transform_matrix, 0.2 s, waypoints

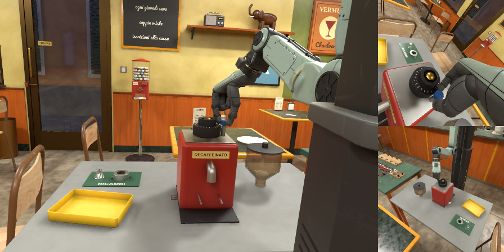R 484 194 274, -1 0 -100, 70 72 0, 12, tips 20 35 148, 21 78 150, 8 53 77, -13 51 69. Camera -325 216 418, 97 11 -21, 12 -99 5
matrix: -0.718 0.696 -0.006 0.484 0.696 0.718 0.001 0.194 0.005 -0.004 -1.000 0.274; gripper: 0.012; thumb: 0.020 0.035 0.148; index: 0.021 0.078 0.150; middle: 0.008 0.053 0.077; ring: -0.013 0.051 0.069

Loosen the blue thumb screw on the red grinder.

matrix: -0.288 0.958 -0.004 0.483 0.958 0.288 0.003 0.194 0.004 -0.003 -1.000 0.275; gripper: 0.016; thumb: 0.020 0.032 0.148; index: 0.020 0.080 0.150; middle: 0.008 0.052 0.083; ring: -0.013 0.049 0.074
